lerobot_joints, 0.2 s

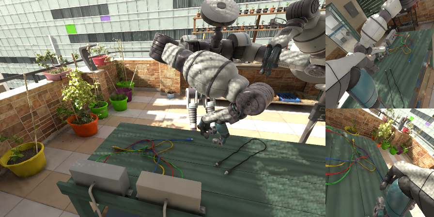R joints 127 28 -118 72 -67 109 9, 764 -248 149, 2 0 -100, -86 -50 -2, 9, tips 24 38 133, 26 80 135, 9 55 93. L joints 101 42 -44 121 87 -92 18, 588 73 392, 0 1 -100, -58 82 1, 119, tips 22 14 152, 30 -130 154, 6 -130 154. Torso joints 466. Base. Camera 1233 -474 568, -88 6 -47, 9 100 -4
{"right_j1.pos": 127.3, "right_j2.pos": 28.2, "right_j3.pos": -117.9, "right_j4.pos": 72.2, "right_j5.pos": -67.4, "right_j6.pos": 109.1, "right_j7.pos": 8.6, "right_grip.pos": 8, "right_thumb_x.pos": 23.7, "right_thumb_y.pos": 37.7, "right_thumb_z.pos": 133.4, "right_index_x.pos": 26.0, "right_index_y.pos": 79.7, "right_index_z.pos": 135.1, "right_middle_x.pos": 8.9, "right_middle_y.pos": 54.5, "right_middle_z.pos": 92.8, "left_j1.pos": 101.0, "left_j2.pos": 42.0, "left_j3.pos": -44.1, "left_j4.pos": 120.6, "left_j5.pos": 87.2, "left_j6.pos": -92.4, "left_j7.pos": 18.4, "left_grip.pos": 100, "left_thumb_x.pos": 21.5, "left_thumb_y.pos": 13.6, "left_thumb_z.pos": 151.9, "left_index_x.pos": 29.9, "left_index_y.pos": -129.6, "left_index_z.pos": 153.6, "left_middle_x.pos": 5.8, "left_middle_y.pos": -130.1, "left_middle_z.pos": 154.5, "t1.pos": 465.6, "forward.pos": 0.0, "left.pos": 0.0, "turn_left.pos": 0.0}

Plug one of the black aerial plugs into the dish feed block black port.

{"right_j1.pos": 123.2, "right_j2.pos": 23.6, "right_j3.pos": -116.7, "right_j4.pos": 68.2, "right_j5.pos": -65.5, "right_j6.pos": 107.5, "right_j7.pos": 13.1, "right_grip.pos": 7, "right_thumb_x.pos": 23.6, "right_thumb_y.pos": 37.2, "right_thumb_z.pos": 133.2, "right_index_x.pos": 26.1, "right_index_y.pos": 80.4, "right_index_z.pos": 135.2, "right_middle_x.pos": 8.9, "right_middle_y.pos": 54.2, "right_middle_z.pos": 92.4, "left_j1.pos": 101.0, "left_j2.pos": 42.0, "left_j3.pos": -44.1, "left_j4.pos": 120.6, "left_j5.pos": 87.2, "left_j6.pos": -92.3, "left_j7.pos": 18.4, "left_grip.pos": 100, "left_thumb_x.pos": 21.5, "left_thumb_y.pos": 13.6, "left_thumb_z.pos": 151.9, "left_index_x.pos": 29.9, "left_index_y.pos": -129.6, "left_index_z.pos": 153.6, "left_middle_x.pos": 5.8, "left_middle_y.pos": -130.1, "left_middle_z.pos": 154.5, "t1.pos": 465.6, "forward.pos": 0.1, "left.pos": -0.1, "turn_left.pos": 0.0}
